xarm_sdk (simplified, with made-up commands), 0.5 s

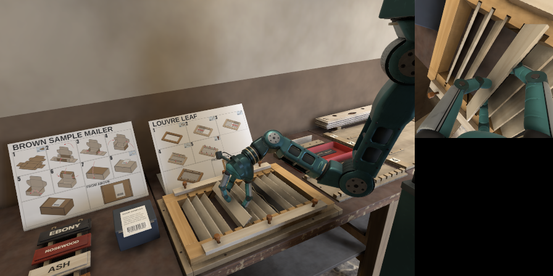R 234 423 859, -10 47 -87, 18 -86 -48, 53, tips 0 8 143, 42 24 153, -42 24 153. Base. Camera -435 578 1369, 91 -15 -38, -19 -98 -8
arm.set_servo_cartesian([233.7, 423.2, 859.1, -151.0, 0.0, 11.9])
arm.set_gripper_position(305)
arm.move_thumb(0.0, 8.4, 142.5)
arm.move_index(41.6, 24.0, 152.7)
arm.move_middle(-41.6, 24.0, 152.6)
base.move(0.0, 0.0, 0.0)

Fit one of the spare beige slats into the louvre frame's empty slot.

arm.set_servo_cartesian([231.1, 430.9, 850.2, -151.2, -0.3, 11.9])
arm.set_gripper_position(280)
arm.move_thumb(0.0, 21.0, 131.2)
arm.move_index(32.7, 19.1, 151.7)
arm.move_middle(-34.3, 19.6, 151.7)
